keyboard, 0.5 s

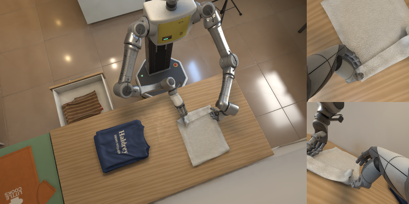R 218 1561 478, 30 85 -42, 29 -50 -81, 62, tips 12 12 134, 25 90 135, 7 90 135, -12 91 131. L 443 1618 490, -40 68 62, -23 -72 65, 28, tips 15 -29 134, 24 -72 135, 6 -73 135, -11 -73 132. Base. Camera 2459, 0 94 33, 100 0 0

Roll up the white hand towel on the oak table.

R> d10 f1 s3 i2 q1 j1 z14 thumb -1 -6 0 index 0 6 0 middle 0 6 0 ring 0 6 0 L> d12 r22 s5 k10 e1 l3 z17 thumb -1 7 0 index 0 -7 0 middle 0 -6 0 ring 0 -7 0
